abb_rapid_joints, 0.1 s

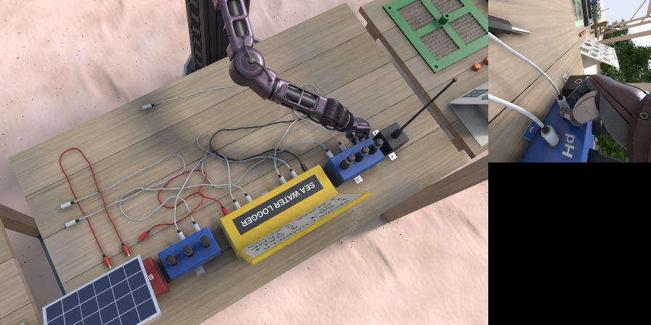R joints 75 35 -89 63 97 -30 -68, 675 -147 46, 54 -14 -83, 25 97 0, 1, tips 15 30 103, 14 50 105, 6 38 53, -8 36 47, -18 35 43. Torso joints 638. Base. Camera 707 -779 1231, -18 26 -95, 70 71 6
MoveAbsJ [75.1,35.0,-89.2,63.0,97.1,-30.5,-67.7], vmax, fine, tool0;
g_MoveTo 0.8;
Set_thumb [15.0,30.4,103.2];
Set_index [14.1,49.9,105.3];
Set_middle [5.8,37.7,52.7];
Set_ring [-8.1,36.4,46.8];
Set_little [-18.5,35.4,42.6];
Set_torso [638.0];
Set_base [0.0,0.0,0.0];

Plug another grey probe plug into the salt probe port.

MoveAbsJ [75.4,35.5,-89.7,64.2,96.0,-30.0,-66.1], vmax, fine, tool0;
g_MoveTo 0.0;
Set_thumb [14.2,58.5,88.5];
Set_index [19.8,17.3,85.7];
Set_ring [-8.2,36.0,47.0];
Set_little [-18.2,35.5,42.7];
Set_base [0.0,0.1,0.0];
